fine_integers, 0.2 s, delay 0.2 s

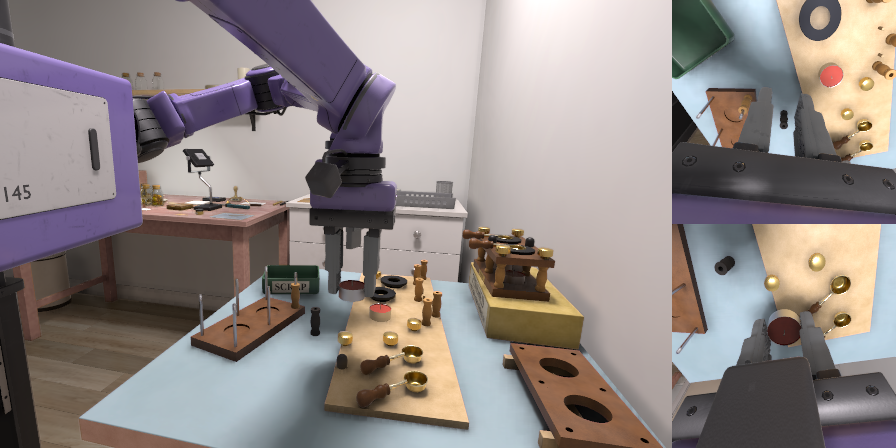R 504 -6 105, 1 0 -100, 99 -11 1, 33. L 483 138 125, -1 0 -100, 85 -53 -1, 25. Base. Camera 522 -430 263, -9 98 -20, 100 10 2
50415,-589,10475,23353,20908,126,3250,48332,13760,12476,-27441,-15270,189,2505,0,0,0

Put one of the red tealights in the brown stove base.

38612,1230,10460,24217,20034,-118,2979,59086,17510,11450,-27459,-15288,77,2505,-3,0,1
